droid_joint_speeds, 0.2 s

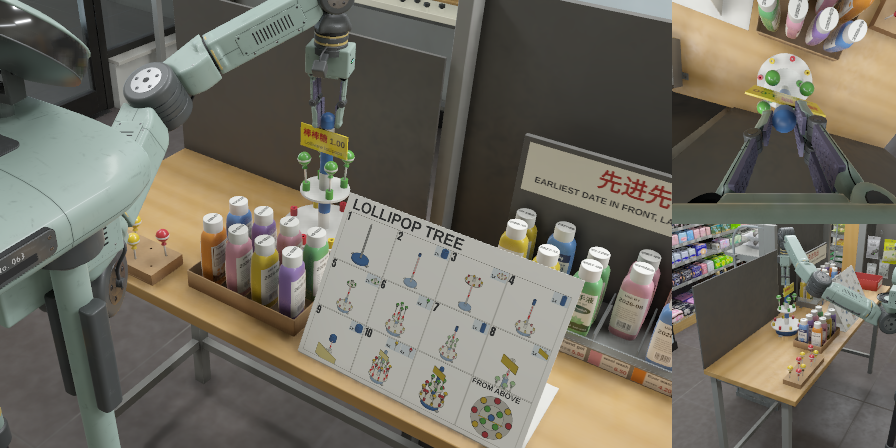R joints -24 114 73 61 76 115 123, 796 -99 306, 0 0 -100, -23 97 0, 27. Torso joints 619. Base. Camera -383 -745 946, 74 39 -55, 49 -87 4

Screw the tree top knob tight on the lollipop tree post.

[0.05, -0.04, -0.07, -0.03, 0.10, 0.08, 1.89, 0.68, -0.001, 0.000, 0.000, 0.00]
